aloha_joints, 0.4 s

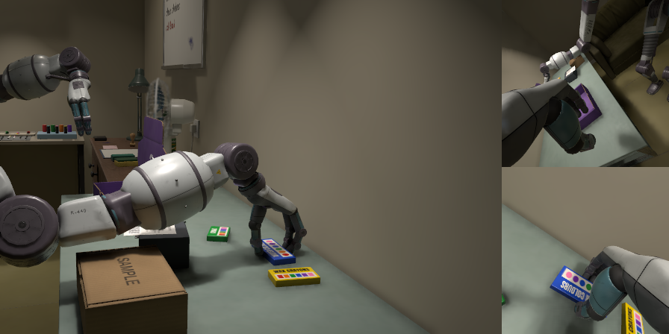R joints 51 36 4 80 25 -72 10, 800 -607 21, 0 -1 -100, 94 -35 0, 54, tips 21 20 153, 30 95 155, 6 95 154. L joints 85 50 -47 105 103 -87 -61, 656 179 239, 13 -4 -99, 31 95 0, 50, tips 21 -23 153, 29 -93 155, 6 -93 154. Torso joints 446. Base. Camera 10 -1364 416, 67 72 -18, 74 -67 4
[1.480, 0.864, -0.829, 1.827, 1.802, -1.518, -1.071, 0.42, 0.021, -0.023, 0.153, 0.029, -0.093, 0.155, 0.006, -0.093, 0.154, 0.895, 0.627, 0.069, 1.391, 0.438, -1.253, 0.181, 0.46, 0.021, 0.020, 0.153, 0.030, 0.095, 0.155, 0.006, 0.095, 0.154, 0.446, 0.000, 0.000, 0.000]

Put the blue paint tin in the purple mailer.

[1.479, 0.865, -0.828, 1.828, 1.802, -1.518, -1.072, 0.42, 0.021, -0.022, 0.153, 0.029, -0.093, 0.155, 0.006, -0.093, 0.154, 0.937, 0.655, 0.073, 1.447, 0.456, -1.348, 0.192, 0.32, 0.023, 0.041, 0.150, 0.030, 0.082, 0.153, 0.006, 0.087, 0.153, 0.446, 0.000, 0.000, 0.000]
